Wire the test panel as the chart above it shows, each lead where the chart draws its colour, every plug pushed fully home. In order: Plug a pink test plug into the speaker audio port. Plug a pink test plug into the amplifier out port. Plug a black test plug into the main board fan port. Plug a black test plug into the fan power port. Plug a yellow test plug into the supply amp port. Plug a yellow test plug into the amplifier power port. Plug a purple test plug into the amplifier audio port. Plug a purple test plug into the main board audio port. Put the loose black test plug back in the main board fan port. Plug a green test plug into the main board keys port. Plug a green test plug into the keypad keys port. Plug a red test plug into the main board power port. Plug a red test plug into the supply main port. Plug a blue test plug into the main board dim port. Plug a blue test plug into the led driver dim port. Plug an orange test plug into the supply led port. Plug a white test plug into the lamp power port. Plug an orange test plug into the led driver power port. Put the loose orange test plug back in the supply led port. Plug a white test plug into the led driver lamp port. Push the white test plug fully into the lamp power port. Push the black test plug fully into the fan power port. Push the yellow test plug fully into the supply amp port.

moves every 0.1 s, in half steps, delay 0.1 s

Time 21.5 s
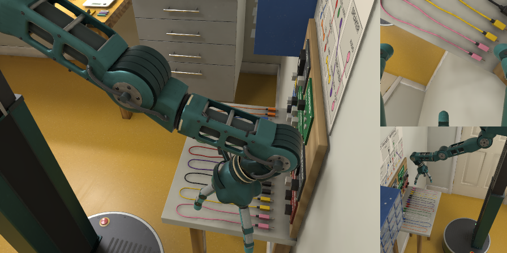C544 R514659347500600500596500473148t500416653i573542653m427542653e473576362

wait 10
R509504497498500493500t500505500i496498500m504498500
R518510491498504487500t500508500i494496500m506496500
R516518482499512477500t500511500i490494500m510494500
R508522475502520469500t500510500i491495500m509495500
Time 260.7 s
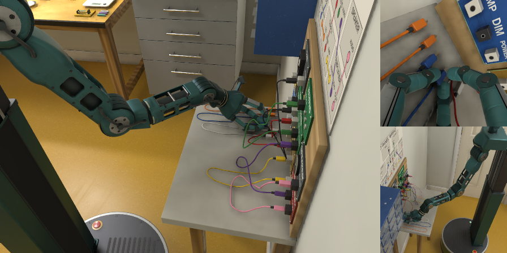C544 R546680442583553481506457410012t500486653i511507652m487507653e442634405

R502508501502500501500t500505498i497498498m506497497
Rt500508497i494497496m509495495
Rm509495496
R499506502
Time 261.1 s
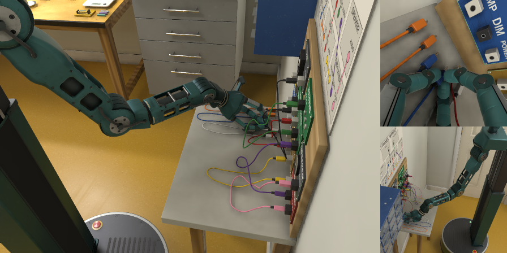C544 R546680442583553481506458410006t500487652i506504649m488507652e442634405

R496498502
R492488505
R487474506
R483464504t500504498i502501501m506497497
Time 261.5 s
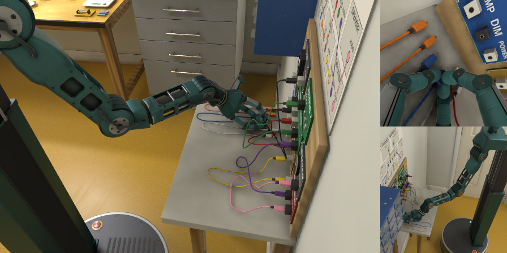C544 R544678442582553481506458410006t500487652i505503649m488507653e440634405

R488474500i503502502m505497498
R496490500
hold
Rm506497497
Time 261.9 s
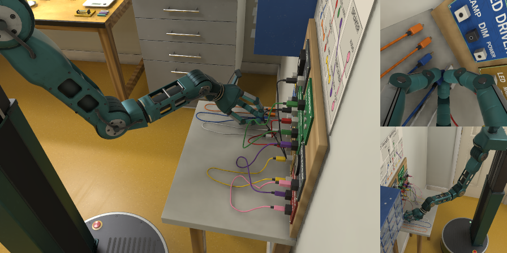C544 R543674442582553481506458409008t500487652i508505650m488507653e439635404

hold
hold
R500488500
R498474499
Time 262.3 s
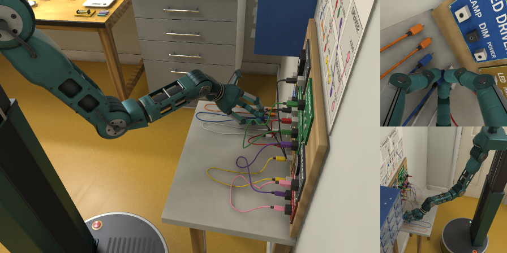C544 R543674443583553481506458410008t500487652i508505651m488507653e439635404

R490454501494500501500
R482440503486500503500
R476430501476502504500
R474426493469504504500
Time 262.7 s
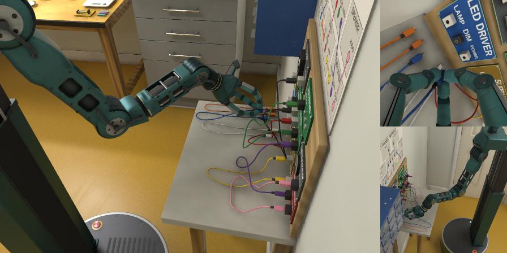C544 R539662442582552476507450414008t500487652i508505651m488507653e439635406

R484424480466504505500i499500500m506496497
R500424467468504506500t500505498i499499499m507496496
R517434454475502506500i498499499m508496496
R532446449483502504500t500506498m508495496
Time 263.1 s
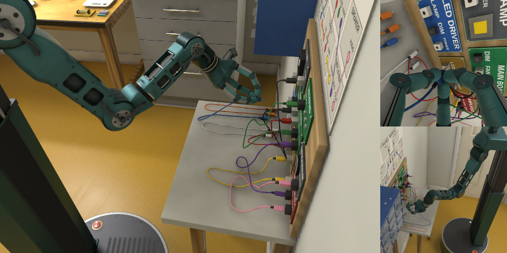C544 R538647436579549464508433427007t500487652i507504650m488507653e443632410

R545464451t500505498m507496497
R552480459t500504499i502501501m505497498
R543492473t500504498m505497497
R529498488
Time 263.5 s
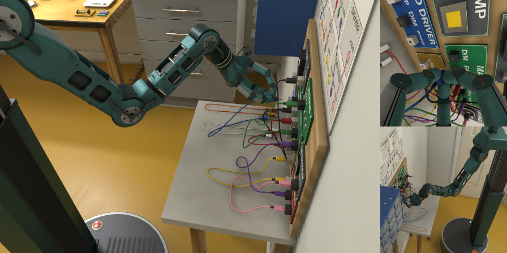C544 R549641427579548462508430429008t500487653i508505650m488507653e451629409

R513500494
hold
hold
R500500500
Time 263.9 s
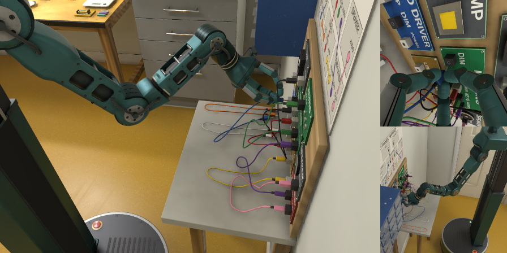C544 R550641426579548461508430429008t500487653i508505651m488507653e452628409

hold
hold
hold
hold
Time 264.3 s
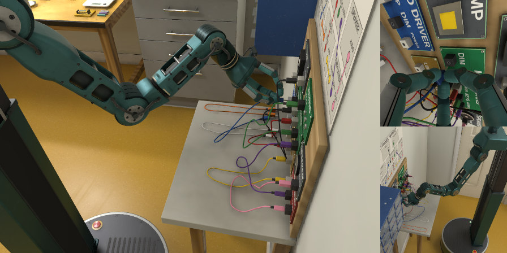C544 R550641426579548461508430429008t500487653i508505651m488507653e452628409

hold
R506500499500498504500
R513500499502496508500
R513500499
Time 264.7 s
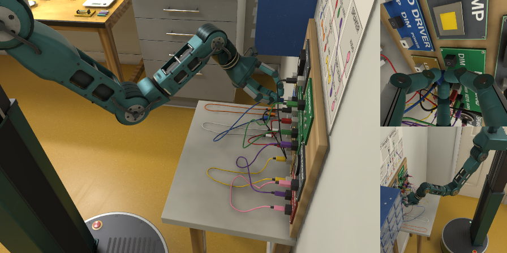C544 R551641427578550463511431429008t500487653i509505651m488507653e453627409

R509500496501498503500
R508498498
R508498498
hold
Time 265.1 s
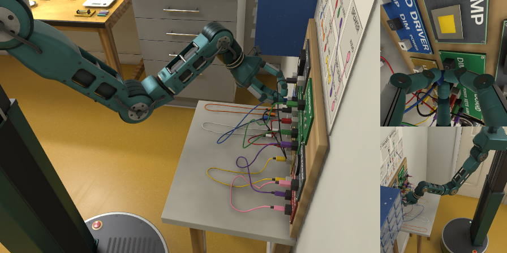C544 R553641426578551464512431429008t500487653i509505651m488507653e455626409

hold
hold
R506502499t500506497i497498498m509496496
R511502497t500508496i494497496m511494494
R514500497t500510496i493496496m513493493
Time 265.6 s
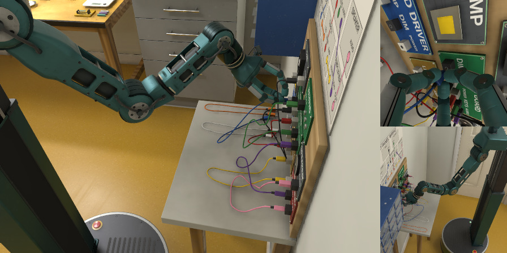C544 R553641426578551464512431429006t500487652i506504649m488507652e456626409

R514500497t500511495i493496496m515492492
R515500495t500512494i494497496m516491490
R516500493t500513493i494496496m518490489
R518500495t500514493i494496496m519490489
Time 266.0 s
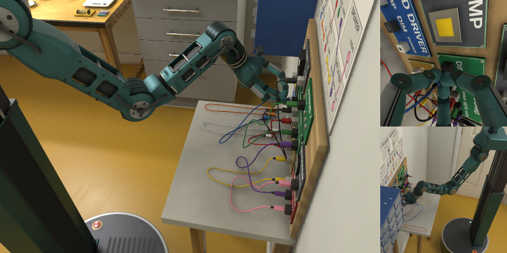C544 R555641426578552464513431429001t500488652i501501646m489507652e457625409

R520500494m518490490
hold
hold
hold
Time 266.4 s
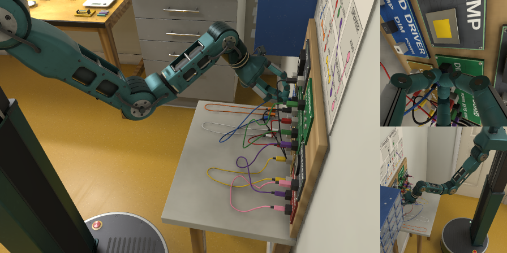C544 R556641426577552464513431429001t500488652i501500646m489507652e458624409

hold
hold
R509500496
R507500497t500510495i496498498m514493493
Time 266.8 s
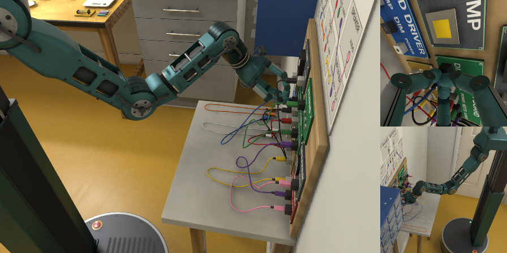C544 R556641426577552464513431429001t500488652i501500646m489507652e458624409

R504500498t500504498i499499499m505497498
R498498499t500499500i501500500m499500500
R488492504t500499500i501501500
R475486510t500499499i502501500m499501499
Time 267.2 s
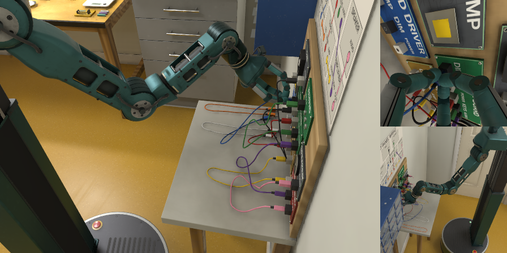C544 R555641426578551464512431429004t500486653i501501646m487507653e457625409

R451484519503500499500t500499499i503502500m498501499
R429488526506498499500t500496500i507504502m496502500
R410506533511494497500t500495500i510506504
R403524541517492496500i510506505
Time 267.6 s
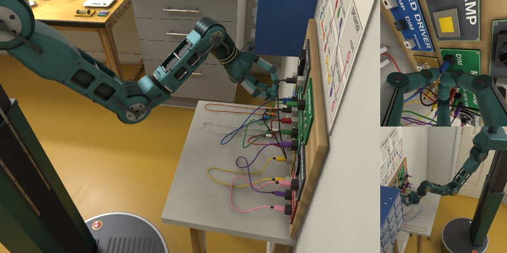C544 R544638430579552466513433427011t500483652i506503647m485509652e448630409

R413548544521490497500t500498500i508505504
R434566548524488496500i506503502
R465586551525488494500i504502501
R497598550525488494500i501501501m501500500
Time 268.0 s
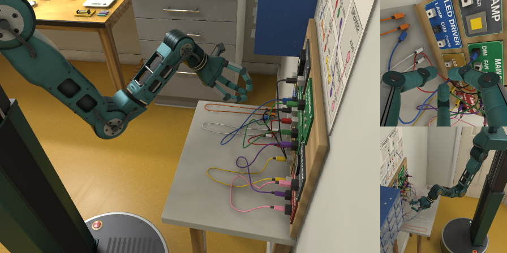C544 R527652442583554483517447417022t500480652i516509652m483510652e432637403

R522596540521488497500i501501501
R538586526517490496500
R545566514511494497500
R545548504m499500500
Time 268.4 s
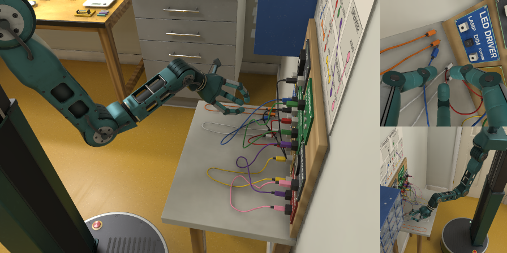C544 R532669448585553494521456413022t500480652i516510652m484509652e432637401

R536532499
R523520498
R510510499
hold
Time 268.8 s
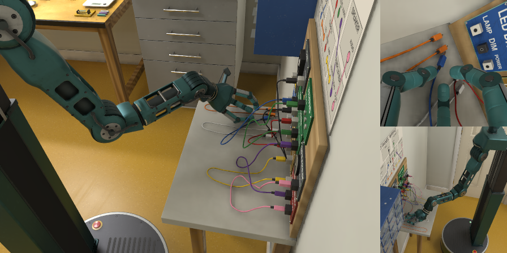C544 R538675449585553495522457412022t500480652i517510652m483510652e436636403

hold
hold
R505498496500490500500
R507496493500480500500
R513494487500470500500
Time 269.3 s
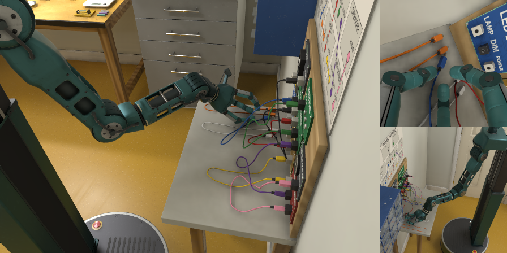C544 R539675448585553499526457413022t500480652i517510652m483510652e437636402

R518492486500464500500
R530492493502470501500
R537496502502482501500
R536504506500492500500
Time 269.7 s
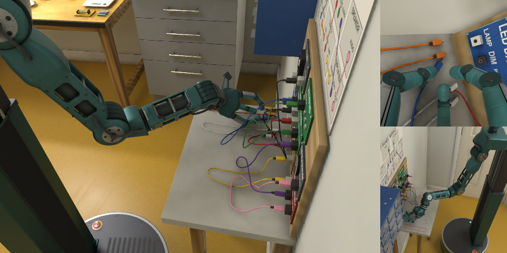C544 R544674447583553518544458421022t500480652i517510652m483510652e443634400

R526514507
R514522504
R504524500
R500520500
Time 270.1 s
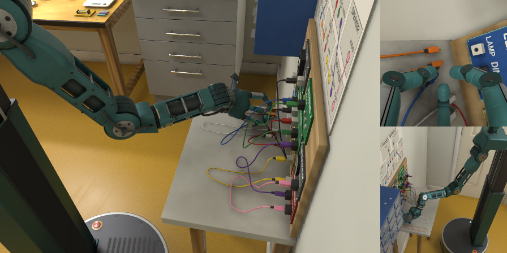C544 R549677448582553520546458422022t500480652i517510652m483510652e447632401

R502514501t500502500i498499500m502499500
R500510500t500504500i496498500m504498500
R500508500t500504500
R498508499t500504500i496497500m504497500
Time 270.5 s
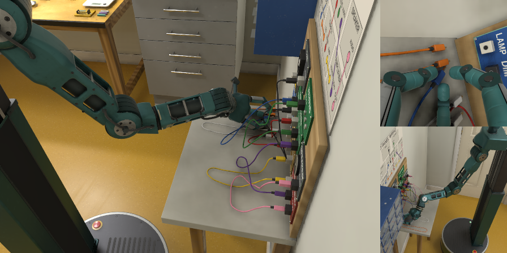C544 R549680448583553520546458422016t500484652i514508653m486508652e448632401

R498508499t500504500i496497500m504498500
Rt500499500i496497500m500500501
R498506499i495497500m499500500
R494498498i495497500
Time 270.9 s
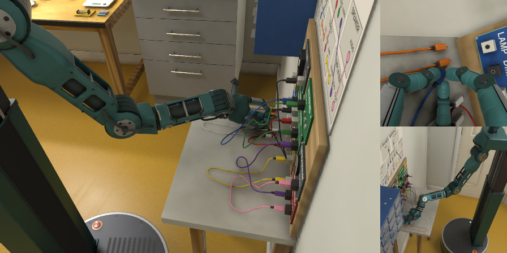C544 R549680448583553520546457422010t500485652i510506653m488507653e448632401

R489488498i495497500
R485472498t500501500i498499499m503498499
R486462496t500505498i495497496m508495496
R489474498t500504499i498499497m506497497
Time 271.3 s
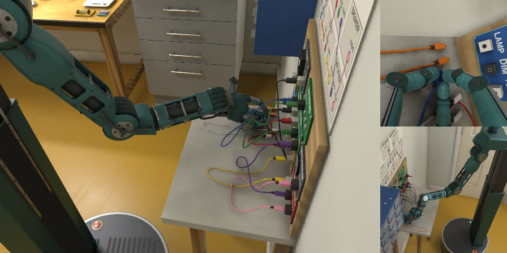C544 R546677448582553520546458422008t500484652i505503652m488507653e444634400

Rm504498498
hold
hold
hold
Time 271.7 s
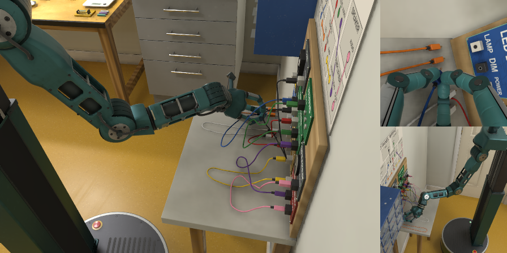C544 R546674447582553520546458422005t500485652i504502650m489506652e444634400

hold
hold
R498488499
R497474501499502497500
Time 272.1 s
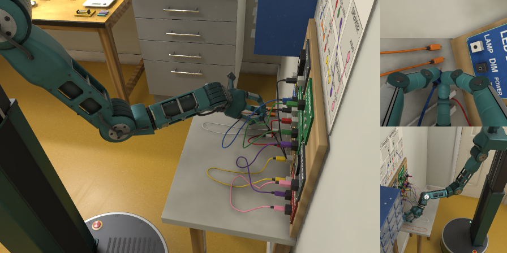C544 R545673447582553520546458422005t500485652i504502650m489506652e444634400

R496464500499512490500
R494464501501526484500
R494472501500540474500
R496484500500550467500
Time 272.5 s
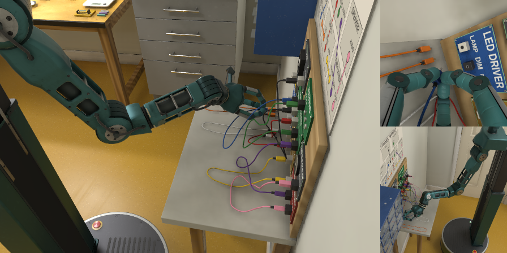C544 R545667447588546508532454417005t500485652i504502650m489506652e438636401

R503492499499546468500
R512496500500536474500
R525498497502524482500
R533500492501512491500t500504498i499499500
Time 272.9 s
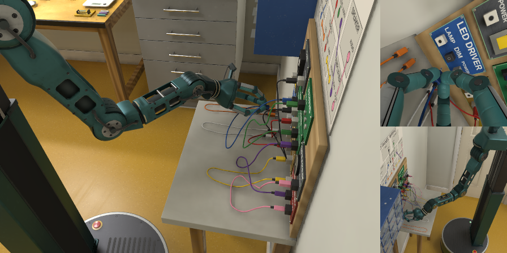C544 R546665446594527480495451413005t500485652i504502650m489506652e437635406

R534498491t500503498
R524500492
R512500496500500500500
hold
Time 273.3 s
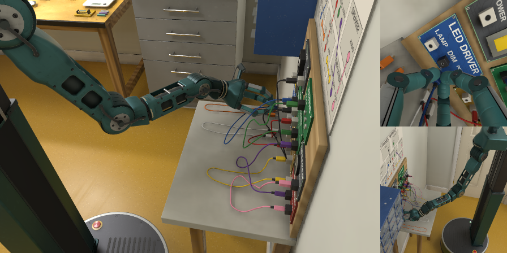C544 R553665444594525477491451413005t500485652i503502650m489506652e441633407

hold
R500500500
hold
R508500498500502500500
R514500497501504498500
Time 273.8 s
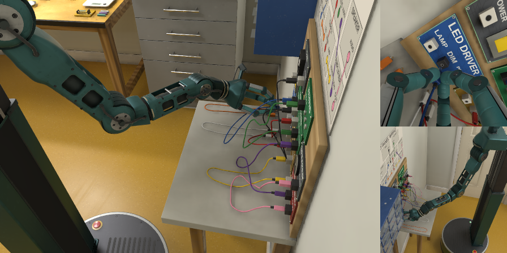C544 R553665444594524477491452413005t500485652i503502650m489506652e442633408

R514500497501504498500
R508502498
R508498498
R508500498
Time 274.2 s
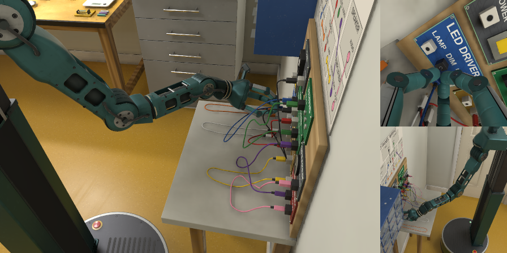C544 R555665444594524475489452413005t500485652i503502650m489506652e444632409

hold
hold
hold
R507500497t500506498i496498498m507495497
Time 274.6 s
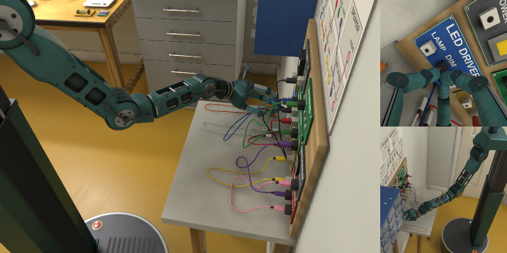C544 R556665444594524475489452413005t500485651i503502650m489506652e445632409

R509500496t500510495i491495494m512492493
R512500496t500513494i488493492m516490491
R515500495i489493492m517489490
R515500495m516490490
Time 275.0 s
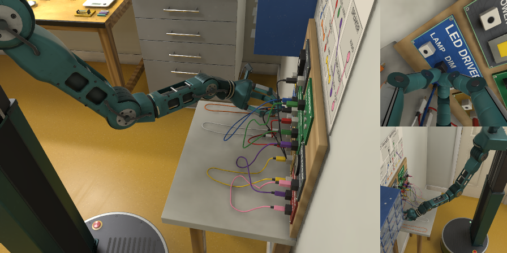C544 R558665443594524475489452413001t500486651i499500648m490506652e446631409

R515500495m515490490
R518500495m515490491
R520500494
hold
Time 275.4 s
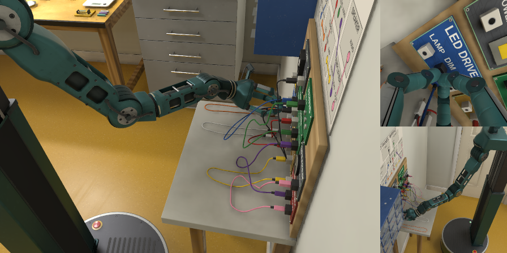C544 R559665443594524475489452413001t500486651i499499648m490506651e447630409

hold
R507504497m515492491
hold
Rt500499502i510506505m499501502
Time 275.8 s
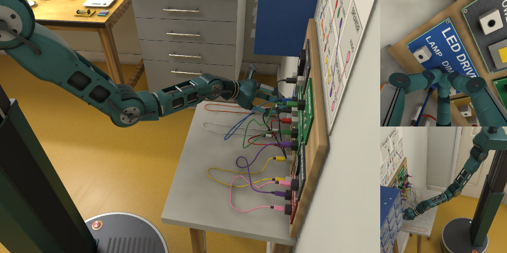C544 R561664443594524475489452413000t500488651i499500648m492505651e448630410

Rt500499501i507504503m501499500
R498506499t500502499i503502501m505497497
R497504501t500500499i501501500m504498497
R494502501t500498500i504502500m499500499
